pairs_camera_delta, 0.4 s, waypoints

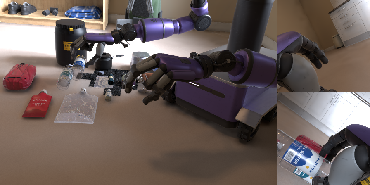R -348 -192 1672, -56 78 28, -81 -47 -34, 60, tips 26 43 217, 41 129 219, 11 129 218, -18 75 98, -39 73 89. L 0 0 1032, -71 67 21, 61 44 65, 88, tips 26 -25 218, 41 -139 220, 11 -139 220, -17 -70 115, -37 -69 104. Camera 755, 7 -89 -45

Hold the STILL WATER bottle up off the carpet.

R: position x=+27 y=-7 z=-147 rotation rx=-1.2 ry=-8.1 rz=+2.0 grip=-15 thumb thumb_x=+3 thumb_y=+29 thumb_z=-7 index index_x=-1 index_y=-15 index_z=-3 middle middle_x=+0 middle_y=-14 middle_z=-4 ring ring_x=+0 ring_y=+0 ring_z=+0 little little_x=+1 little_y=+0 little_z=+0 | L: position x=-38 y=-65 z=-27 rotation rx=+5.0 ry=+4.1 rz=-8.0 grip=-1 thumb thumb_x=+0 thumb_y=+0 thumb_z=+0 index index_x=+0 index_y=+0 index_z=+0 middle middle_x=+0 middle_y=+0 middle_z=+0 ring ring_x=-1 ring_y=+0 ring_z=+0 little little_x=+0 little_y=+0 little_z=+0
